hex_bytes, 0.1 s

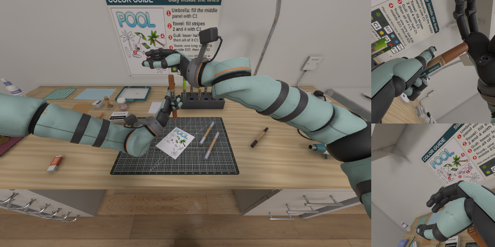R -90 99 327, -100 1 -4, -4 -1 100, 32, tips 13 17 104, 21 62 105, 5 62 105. L 9 201 313, 91 -42 -4, -2 5 -100, 0, tips 55 -81 66, 19 -38 47, 5 -37 44. Base. Head 0 23. Camera 430, 0 69 72, 100 0 0

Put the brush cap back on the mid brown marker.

7EE7E571D8008008009928008008008008008008008008007FF802807800800800FFF800800800800800800800800800800800800800800
